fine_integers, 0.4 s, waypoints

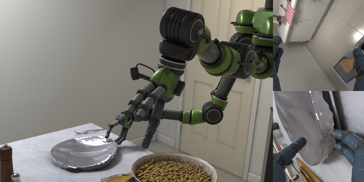R 702 -90 57, 54 46 -70, -53 -45 -72, 45, tips 0 -31 146, 12 31 147, -12 31 147. L 536 896 498, 39 60 -70, -17 -70 -70, 126, tips 0 75 145, 12 -74 147, -12 -74 147. Camera 521 1624 776, 4 -96 -26, -100 -5 4
70184,-9004,5655,-21623,10044,-4195,4528,0,-3140,14579,1151,3090,14692,-1152,3106,14708,53638,89619,49791,-23457,3904,-3952,12610,0,7519,14543,1151,-7408,14653,-1151,-7408,14653

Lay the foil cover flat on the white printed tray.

70299,-9045,5890,-22481,10578,-3777,5528,0,-3677,14581,1152,3555,14649,-1151,3587,14656,53639,89619,49815,-23457,3904,-3954,12610,0,7519,14542,1151,-7410,14652,-1151,-7410,14652
